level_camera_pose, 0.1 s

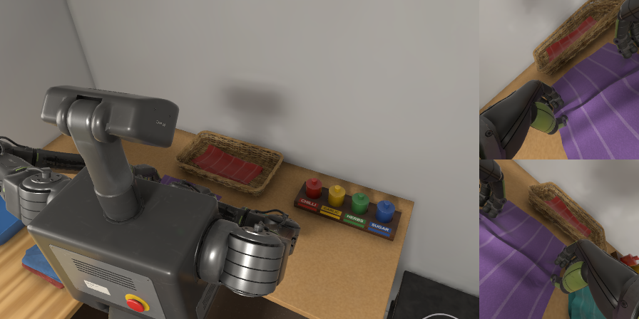R -180 942 821, -3 100 5, 42 -3 91, 22, tips 15 30 124, 20 66 125, 4 67 125, -12 66 122, -28 68 109. L -347 943 915, 5 100 0, -54 2 -84, 22, tips 15 -29 124, 21 -65 125, 4 -67 125, -13 -67 122, -28 -69 109. Base. Camera 971, -3 66 75, 100 5 0
R455736455497600505542497591022t500500500i500500500m500500500r500500500l500500500 L413736479505600500446502416022t500500500i500500500m500500500r500500500l500500500 B500500500

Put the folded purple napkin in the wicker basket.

R455737455497600505542497591019t500505499i500497499m500499500r500496500l500495500 L413737479505600500446503416018t500494499i500504499m500502499r500501500l500501500
